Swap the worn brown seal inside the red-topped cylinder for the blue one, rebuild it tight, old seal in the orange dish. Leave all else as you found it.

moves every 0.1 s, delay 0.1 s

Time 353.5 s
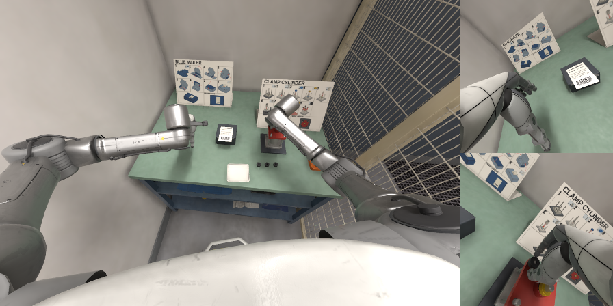C555 R560651413502600499492501600018t515527634i516575636m507548578r489544571e598612309 L459633374500600500518500402104t509510633i525388635m506387635r489387631e387578300

R500497498500445502500t501506500i500494500
R500498499500451502500i501493500
R501496500500462503500t500501500i500497500
Rt500506498i501492497m500500499r500500499
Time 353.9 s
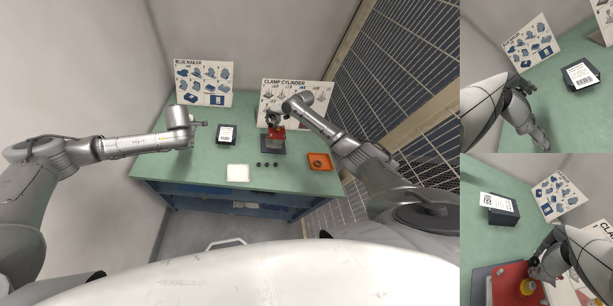C555 R560651413502600500427501568011t515531635i516570636m507547580r489544571e610598314 L458633374500600500518500402104t509510633i525388635m506387635r489387631e387578300

R499497498500506501500t501513496i502486495m500500497r500500497
R499497498500528500500t501514496i502485495m500500496
R499497497500543500500t501512497i502488497r500500497
R498497498501552501500t501513496i502486496m500500497r500500497
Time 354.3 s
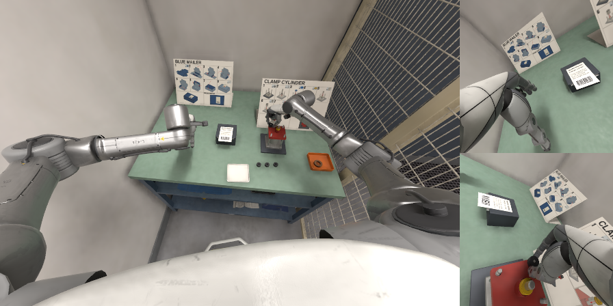C555 R560651413501600499446501584009t516533634i516569635m507547576r489544568e610600312 L459633373500600500518500402104t509510633i525388635m506387635r489387631e387577299

R497497498501555500500t501514496i503484495m500500497r500500497
R497497499501556499500t501515495i503483494m500500497r500500497
R497497500501556499500t501515495m500500497r500501497
R497497500501556499500t501515495m500500497r500501497
